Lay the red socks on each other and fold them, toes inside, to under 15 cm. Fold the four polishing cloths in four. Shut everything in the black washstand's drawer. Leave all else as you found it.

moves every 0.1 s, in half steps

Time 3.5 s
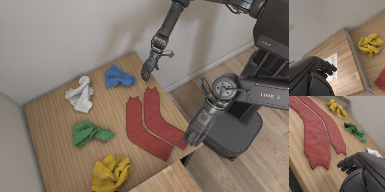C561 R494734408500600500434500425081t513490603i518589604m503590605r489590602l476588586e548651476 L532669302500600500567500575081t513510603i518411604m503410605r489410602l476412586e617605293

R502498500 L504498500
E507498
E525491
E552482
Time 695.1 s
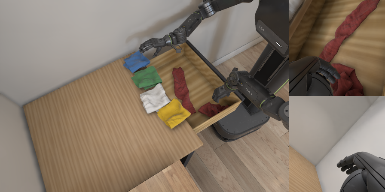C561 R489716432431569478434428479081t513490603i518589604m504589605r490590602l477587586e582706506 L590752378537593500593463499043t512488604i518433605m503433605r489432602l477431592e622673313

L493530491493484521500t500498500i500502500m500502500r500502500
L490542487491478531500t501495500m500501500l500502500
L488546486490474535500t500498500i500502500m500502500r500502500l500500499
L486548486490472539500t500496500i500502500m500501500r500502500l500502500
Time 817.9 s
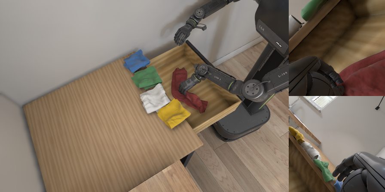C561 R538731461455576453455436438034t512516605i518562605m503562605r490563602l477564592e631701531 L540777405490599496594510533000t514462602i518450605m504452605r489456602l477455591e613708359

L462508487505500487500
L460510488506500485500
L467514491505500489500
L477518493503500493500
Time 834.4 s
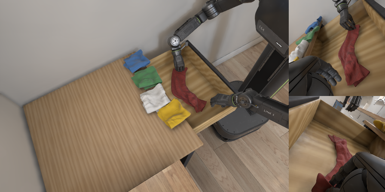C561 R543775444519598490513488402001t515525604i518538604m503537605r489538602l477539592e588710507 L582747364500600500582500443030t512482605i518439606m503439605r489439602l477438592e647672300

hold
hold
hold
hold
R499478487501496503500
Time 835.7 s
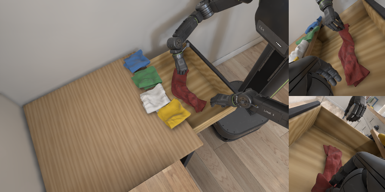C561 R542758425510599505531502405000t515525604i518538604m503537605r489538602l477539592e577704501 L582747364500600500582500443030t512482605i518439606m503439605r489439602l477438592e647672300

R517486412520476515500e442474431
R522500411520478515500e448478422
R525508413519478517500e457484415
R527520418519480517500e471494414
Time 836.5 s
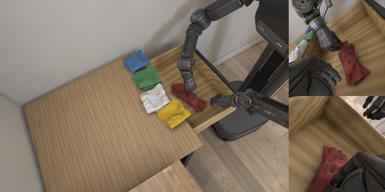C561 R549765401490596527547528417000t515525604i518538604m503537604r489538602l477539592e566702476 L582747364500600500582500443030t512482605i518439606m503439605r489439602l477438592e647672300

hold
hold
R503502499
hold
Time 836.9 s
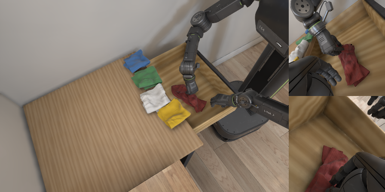C561 R550766399487595529548531418000t515525604i518538604m503537604r489538602l477539592e567702472 L582747364500600500582500443030t512482605i518439606m503439605r489439602l477438592e647672300

hold
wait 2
R509508493504498502500
R516516487507496505500e495496474
R524522479510494506500e492492462
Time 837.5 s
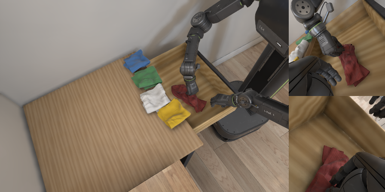C561 R551767398486594530548533419000t515525604i518538604m503537604r489538602l477539592e567702471 L582747364500600500582500443030t512482605i518439606m503439605r489439602l477438592e647672300

R526524478512494507500e493492458
R524524478514494508500
R522524479513496510500
R520524478513496510500
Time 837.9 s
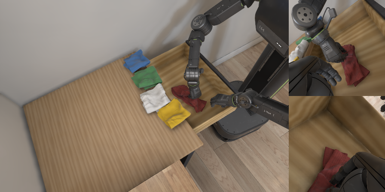C561 R555771394481591536549541423000t515525604i518538604m503537604r489538602l477539592e566702464 L582747364500600500582500443030t512482605i518439606m503439605r489439602l477438592e647672300

R519524480511498509500
R515516485508498506500
hold
hold
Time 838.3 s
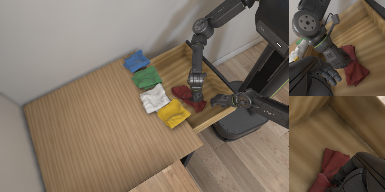C561 R557774391478588541549547426000t515525604i518538604m503537604r489538602l477539592e568703459 L582747364500600500582500443030t512482605i518439606m503439605r489439602l477438592e647672300

hold
hold
Rt502534483i497483490m501493495r500502501l499501500
Rt500523492i499494496m500501498r500506501l499505500
Rt498509499i500507500m500511501r499511500l500509500
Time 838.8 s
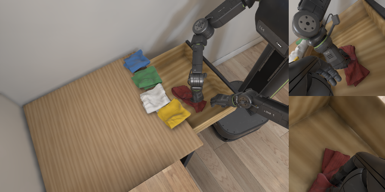C561 R557774391477588541548547426001t515526604i518540605m503539604r489541602l477542592e568703458 L582747364500600500582500443030t512482605i518439606m503439605r489439602l477438592e647672300

Rt497503501i500513502m500511501r500509500l500511500
Rt497502501i499510501m500511501r500507500
Ri499507500m500507500r501504500
Rt499500500i500501500m500502500l500502500
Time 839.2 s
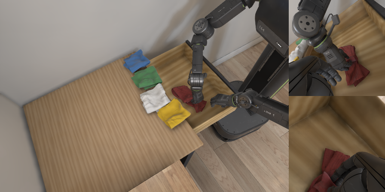C561 R557774391477588541549547426010t512529605i517552605m503551605r490550602l477551592e568703458 L582747364500600500582500443030t512482605i518439606m503439605r489439602l477438592e647672300

Ri500499500r500501500
R501498503t500495500i500503500m500503500r500505500l500505500
Ri500503500
hold
Rm500501500
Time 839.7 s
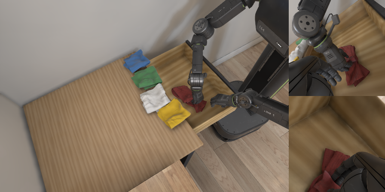C561 R557774391477588541549547426017t512525605i517554606m503554605r490555602l477556592e568703458 L582747364500600500582500443030t512482605i518439606m503439605r489439602l477438592e647672300

hold
hold
R502498501t501496500i500504500m500504500r500504500l500504500
R502496501
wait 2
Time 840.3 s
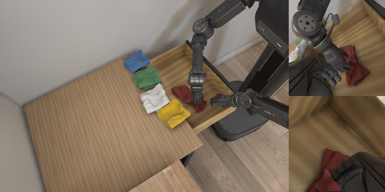C561 R557774391477588541549547426024t513521605i518558606m503558605r490558602l477560592e568702458 L582747364500600500582500443030t512482605i518439606m503439605r489439602l477438592e647672300

R501498503
hold
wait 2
R501488503498500499500t500498500i500502500m500501500r500501500l500502500
R499466502494502498500e482478512
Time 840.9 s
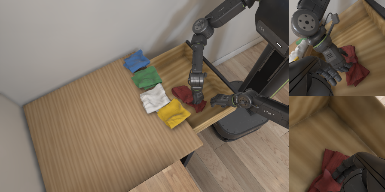C561 R557773391478589541549546426026t513520605i518559606m503559605r490559602l477561592e567702459 L582747364500600500582500443030t512482605i518439606m503439605r489439602l477438592e647672300

R497446501493504497500t500498500i500502500m500502500r500502500l500502500e473468519
R497436503492506494500e469462524
R490440513488510493500e471466538
R478452532483516489500
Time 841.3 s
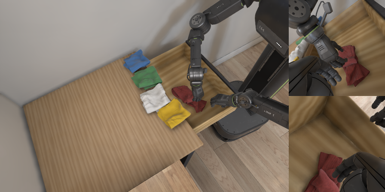C561 R556764392482591536547541422029t513519605i518560606m503560605r490561602l477562592e563697463 L582747364500600500582500443030t512482605i518439606m503439605r489439602l477438592e647672300

R466464551478520486500
R458470560476524486500
R454474565474526485500
R453476567474526485500
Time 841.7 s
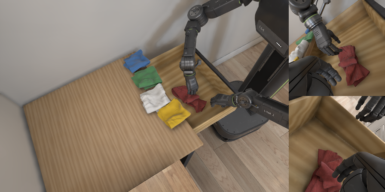C561 R550760400493596526539526412029t513519605i518560606m503560605r490561602l477562592e562695476 L582747364500600500582500443030t512482605i518439606m503439605r489439602l477438592e647672300

R455484568473526487500
R455492568472526490500
R456502569470528494500
R457506567469528496500
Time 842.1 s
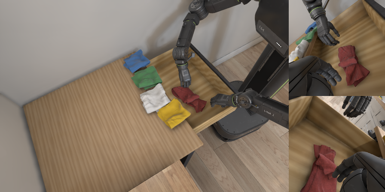C561 R543759410501599510526509404029t513519605i518560606m503560605r490561602l477562592e565695490 L582747364500600500582500443030t512482605i518439606m503439605r489439602l477438592e647672300

R457508567469528496500
R456510569469528496500
R456510569469528496500
R456510569469528496500
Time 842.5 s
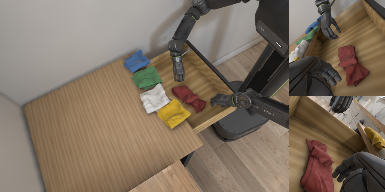C561 R537760419504600495513494401029t513519605i518560606m503560605r490561602l477562592e570696502 L582747364500600500582500443030t512482605i518439606m503439605r489439602l477438592e647672300

R466508557475524498500e529502540
R478506538483516499500
hold
hold
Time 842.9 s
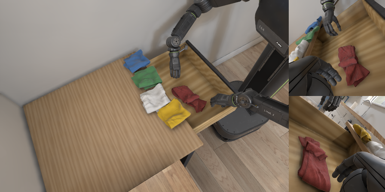C561 R532761426504598483503483402029t513519605i518560606m503560605r490561602l477562592e574696507 L582747364500600500582500443030t512482605i518439606m503439605r489439602l477438592e647672300

hold
hold
hold
Re503510497
Re516524494
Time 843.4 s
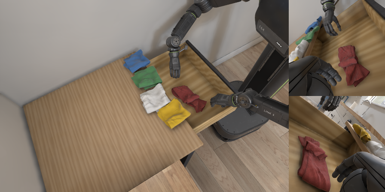C561 R532761426504598483502483402029t513519605i518560606m503560605r490561602l477562592e574697507 L582747364500600500582500443030t512482605i518439606m503439605r489439602l477438592e647672300

Re526540489
Re533550483
Re538556477
Re540558471
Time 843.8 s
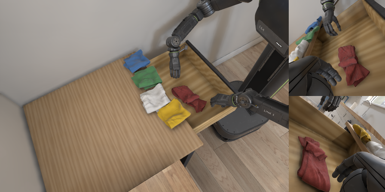C561 R532761426504598482503482402029t513519605i518560606m503560605r490561602l477562592e579703505 L582747364500600500582500443030t512482605i518439606m503439605r489439602l477438592e647672300

Re536550471
hold
hold
hold
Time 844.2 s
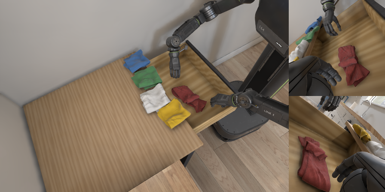C561 R532761426504598483502482402029t513519605i518560606m503560605r490561602l477562592e584709502 L582747364500600500582500443030t512482605i518439606m503439605r489439602l477438592e647672300

hold
hold
R494500508499502502500 L492508514t500501500i500499500m500499500r500499500l500499500
R489500515499504502500 L481518525t500502500i500498500m500498500r500498500l500498500
R484502524 L473526534
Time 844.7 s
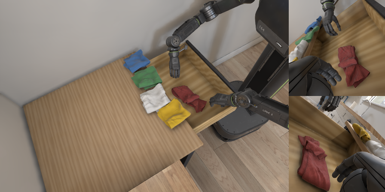C561 R531761427503598482502482402029t513519605i518560606m503560605r490561602l477562592e584710502 L581749365500600500582500443032t512482605i518438606m503438605r489438602l477437592e645673301

R483502525497504501500 L468530536t500502500r500498500l500498500
R482502527497504503500 L468530541t500502500i500499500m500499500
R483502525497506503500 L469532539
R483500525 L475540535503500503500
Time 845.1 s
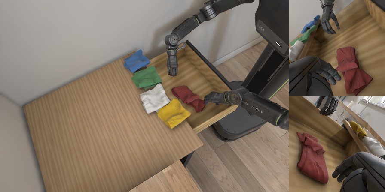C561 R528762431502598481500481402029t513519605i518560606m503560605r490561602l477562592e584709503 L575754371500600500582500443035t512485605i518437606m503437606r489436602l477435592e638678305

R481500525497506503500 L477548529504498506500
R481500525497506503500 L481556525505498509500
R481502525497508503500 L482560523505498509500
R481502525497508503500 L484560524506498511500
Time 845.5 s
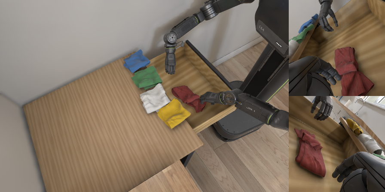C561 R525762434500598479497479402029t513519605i518560606m503560605r490561602l477562592e584709504 L572761375498600502583503444036t512485605i518437606m503436606r489436602l477435592e635686310

R481500525497508503500 L485560522505498509500
R483500525497506501500 L489554517503498508500
R483500525497506501500 L490546513
R481502525496506500500 L494538508
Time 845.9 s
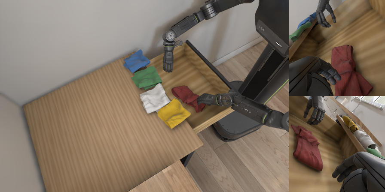C561 R522763439498597478493477403029t513519605i518560606m503560605r490561602l477562592e585709505 L569771379493600505583508445036t512485605i518437606m503436606r489436602l477435592e635694314

R482502523496506500500 L495532507
R487502516 L498522504
hold
R498498504
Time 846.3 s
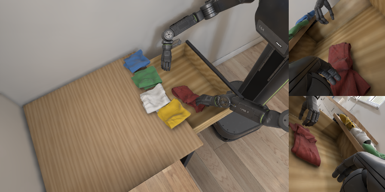C561 R519763441498597476491476403029t513519605i518560606m503560605r490561602l477562592e585709505 L568775380493600505583509445036t512485605i518437606m503436606r489436602l477435592e635697317

hold
L500500500
hold
hold
L497510503
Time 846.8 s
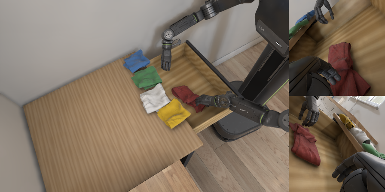C561 R519763442498597476490476403029t513519605i518560606m503560605r490561602l477562592e585709505 L568775380492600505583509445036t512485605i518437606m503436606r489436602l477435592e635697317

L493522506
L491532507
L491534507
L493532506
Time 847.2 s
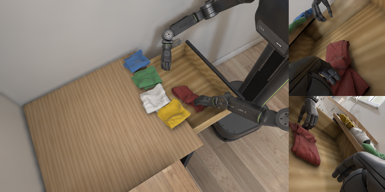C561 R519763442498597476490476403029t513519605i518560606m503560605r490561602l477562592e585708505 L566780381492600505583509445036t512485605i518437606m503436606r489436602l477435592e633699320

L497528503
hold
hold
L503504499
